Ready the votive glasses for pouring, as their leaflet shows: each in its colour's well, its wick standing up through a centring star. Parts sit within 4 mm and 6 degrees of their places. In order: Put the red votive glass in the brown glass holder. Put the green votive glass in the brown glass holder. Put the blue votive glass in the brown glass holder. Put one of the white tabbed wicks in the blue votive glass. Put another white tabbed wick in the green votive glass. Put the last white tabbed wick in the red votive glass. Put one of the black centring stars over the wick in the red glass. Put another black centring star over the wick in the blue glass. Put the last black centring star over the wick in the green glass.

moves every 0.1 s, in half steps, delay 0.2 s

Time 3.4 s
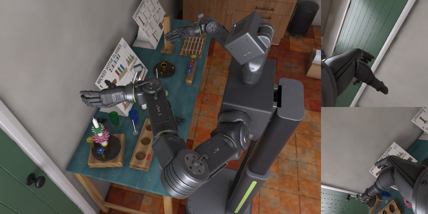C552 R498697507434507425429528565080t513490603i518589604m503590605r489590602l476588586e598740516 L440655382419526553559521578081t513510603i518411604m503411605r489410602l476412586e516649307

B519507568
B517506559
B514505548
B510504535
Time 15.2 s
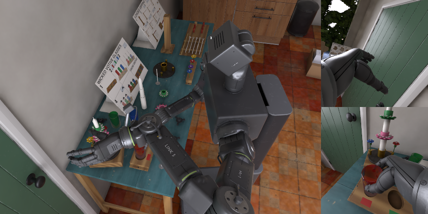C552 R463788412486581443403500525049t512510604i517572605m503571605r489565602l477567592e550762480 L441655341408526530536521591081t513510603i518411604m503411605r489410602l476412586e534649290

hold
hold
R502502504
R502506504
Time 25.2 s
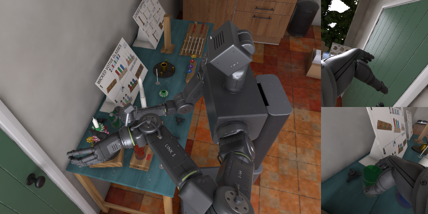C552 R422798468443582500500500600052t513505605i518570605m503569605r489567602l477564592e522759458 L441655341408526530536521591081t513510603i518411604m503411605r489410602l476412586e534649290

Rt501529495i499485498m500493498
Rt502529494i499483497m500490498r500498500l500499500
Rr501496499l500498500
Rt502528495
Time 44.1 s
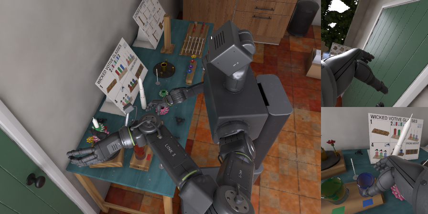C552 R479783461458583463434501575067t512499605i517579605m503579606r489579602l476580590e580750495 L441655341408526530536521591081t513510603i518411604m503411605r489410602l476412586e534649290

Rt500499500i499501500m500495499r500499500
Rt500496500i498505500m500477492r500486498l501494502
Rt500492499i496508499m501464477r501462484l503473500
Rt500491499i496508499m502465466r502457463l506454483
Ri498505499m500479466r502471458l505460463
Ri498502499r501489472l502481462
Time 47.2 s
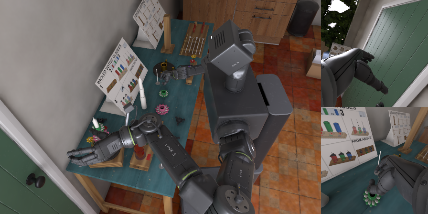C552 R493791535443581488480500598012t514522591i514557592m505537563r491534556l483533550e593732507 L441655342408526530536521591081t513510603i518411604m503411605r489410602l476412586e533649290

R472490580500502503500
R472492556500498503500
hold
hold
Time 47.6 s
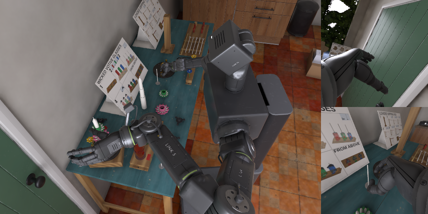C552 R490789550441580491486501599012t514522591i514557592m505537563r491534556l483533550e588729513 L441655342408526530536521591081t513510603i518411604m503411605r489410602l476412586e533649290

R497496503
hold
hold
hold
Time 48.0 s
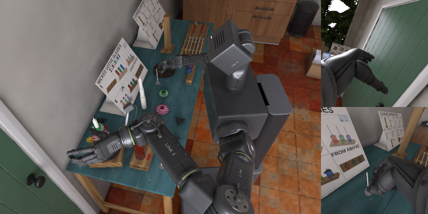C552 R488788553440580491485500599012t514522591i514557592m505537563r491534556l483533550e586728514 L441655342408526530536521591081t513510603i518411604m503411605r489410602l476412586e533649290

hold
hold
R503498497
hold
hold
R503500497
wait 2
R501498499
hold
R499498499
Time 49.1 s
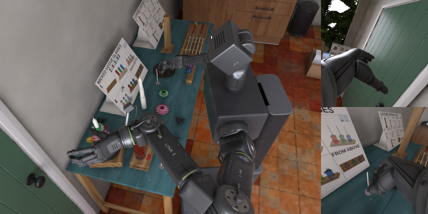C552 R488789553440580491485500599012t514522591i514557592m505537563r491534556l483533550e586729514 L441655342408526530536521591081t513510603i518411604m503411605r489410602l476412586e533649290

R494500497
R486504498
R480506498
R480506498501498499500
R483506498
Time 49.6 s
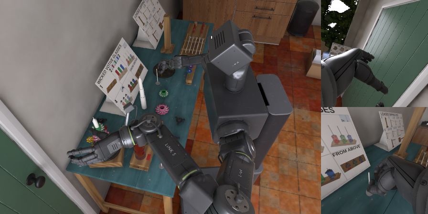C552 R486789552440580491485500599012t514522591i514557592m505537563r491534556l483533550e585730514 L441655342408526530536521591081t513510603i518411604m503411605r489410602l476412586e533649290

R489502498
hold
hold
hold
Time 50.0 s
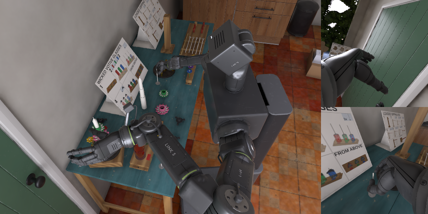C552 R484790552441580491484500599012t514522591i514557592m505537563r491534556l483533550e582731515 L441655342408526530536521591081t513510603i518411604m503411605r489410602l476412586e533649290

Rt500501500i500498500
Rt500505500i500495500
hold
Ri501495500
Ri501495500
Ri501495500
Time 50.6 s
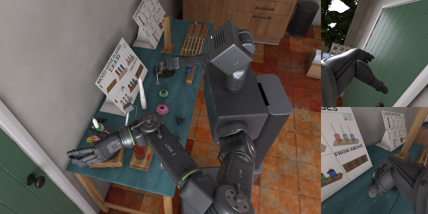C552 R484790552441580491484500599006t514526591i515553592m506537563r491534556l483533550e582731515 L441655342408526530536521591081t513510603i518411604m503411605r489410602l476412586e533649290

Rt500502500i500495500
Rt500502500i500495500
Rt500504500i500495500
Rt500504500
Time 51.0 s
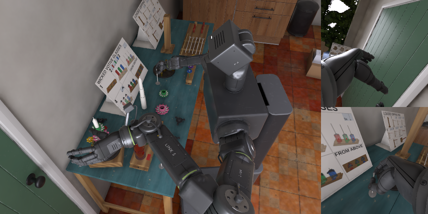C552 R484790552441580491484500599001t514528591i515546592m506537563r491534556l483533550e582731515 L441655342408526530536521591081t513510603i518411604m503411605r489410602l476412586e533649290

Rt500504500
Rt500500499i500498499
Rt501500499m500500499r500500499l500500499
Rm500500498r500500498l500500498
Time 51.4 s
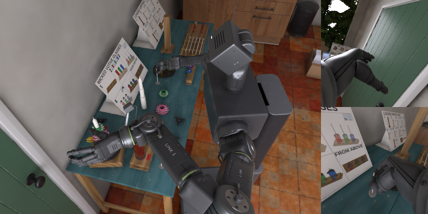C552 R484790552441580491484500599000t514531591i516544592m506537563r491534556l483533550e582731515 L441655342408526530536521591081t513510603i518411604m503411605r489410602l476412586e533649290

Rt501502499i501498498
Rm500500498
Rt500502499
Ri500498500r500501499
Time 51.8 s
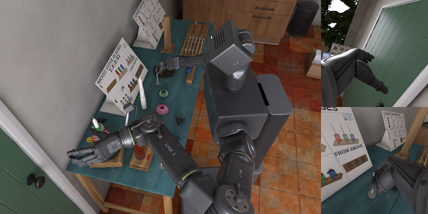C552 R484790552441580491484500599000t515530590i516543591m506537561r492533554l482533549e582731515 L441655342408526530536521591081t513510603i518411604m503411605r489410602l476412586e533649290

R501492499
R503482497
R504462490500496500500
R505446477500492500500e520460516
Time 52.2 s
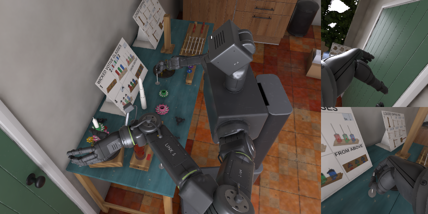C552 R484789552441580491484500599000t515530590i516543592m506537560r492534553l482533548e582730515 L441655342408526530536521591081t513510603i518411604m503411605r489410602l476412586e533649290

R507432452499480501500
R508428423499470501500e541454505
R510428401499458501500e549468491
R510428386500452500500e552482480
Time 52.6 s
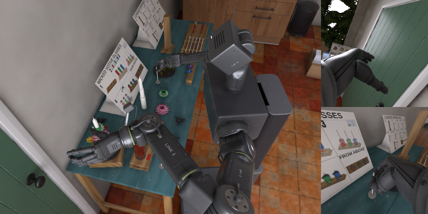C552 R484782548442580487479500598000t515530590i516543592m506537560r492534553l482533548e587724517 L441655342408526530536521591081t513510603i518411604m503411605r489410602l476412586e533649290

R511428379500448500500e550488475
R511428376500448503500e544492476
R512430375499448501500e537494477
R513432374499446501500e533500476
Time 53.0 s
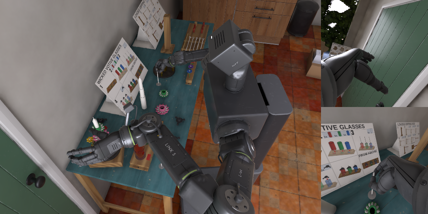C552 R486771531446580474456500590000t515530590i516543592m506537560r492534553l482533548e594722514 L441655342408526530536521591081t513510603i518411604m503411605r489410602l476412586e533649290

R518438375499446501500e529504475
R523448377499446501500e527512471
R528458381499446501500e526520466
R534468384499446501500e524528459
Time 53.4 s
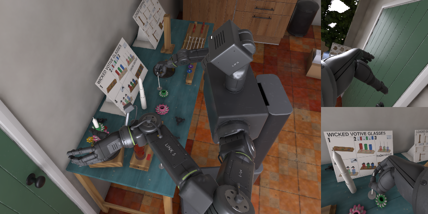C552 R488761512455580460434500575000t515530590i516543592m506537560r492534553l482533548e599722509 L441655342408526530536521591081t513510603i518411604m503411605r489410602l476412586e533649290

R534474384499446501500e518532460
R534480384499446501500e510534463
R514486385499446501500e485542478
R490494387499448501500e454542506
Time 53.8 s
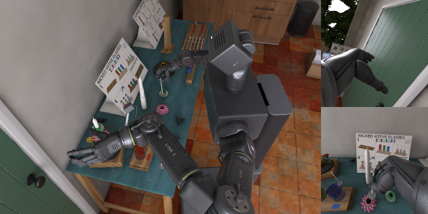C552 R493756493468580450416500554000t515530590i516543592m506537560r492534553l482533548e602727503 L441655342408526530536521591081t513510603i518411604m503411605r489410602l476412586e533649290

R456504389499450501500e412540539
R429514391499452499500e376540560
R412520394499454499500
R405520399500456500500
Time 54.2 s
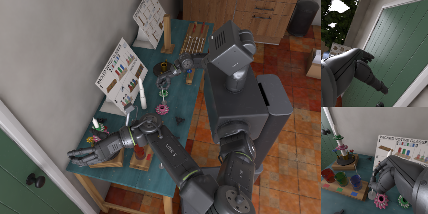C552 R491756476482580443404499530000t515530590i516543592m506537560r492534553l482533548e592734506 L441655341408526530536521591081t513510603i518411604m503411605r489410602l476412586e533649290

R419518417501464501500
R438512435501472501500
R463508460
R482502478
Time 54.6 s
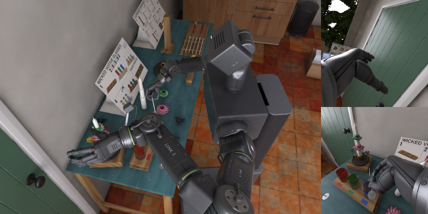C552 R477759460496580440400500506000t515530590i516543592m506537560r492534553l482533548e570738514 L440655342408526530536521591081t513510603i518411604m503411605r489410602l476412586e533649290

hold
hold
hold
R500500500
